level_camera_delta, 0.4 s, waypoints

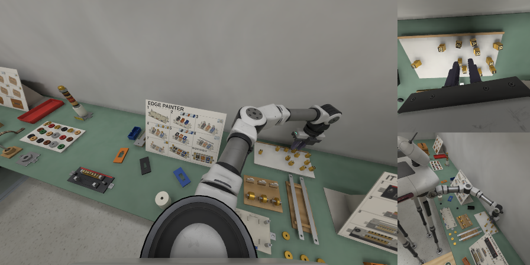R 513 575 400, 0 100 -2, 100 0 -10, 21. Base. Head 0 49. Camera 669, 0 75 66, 100 0 0

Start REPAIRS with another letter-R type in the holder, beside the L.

R540515515501513499500 B500500500 E500500
